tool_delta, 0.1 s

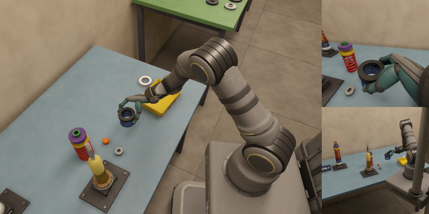R -103 733 504, -38 71 -60, -84 0 54, 51, tips 13 5 105, 20 69 105, 5 68 105. Base. Camera 852, 3 80 60, 100 -4 0

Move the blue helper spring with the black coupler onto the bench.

R458499542497500503485t501523497i499489499m500489498 B500500500
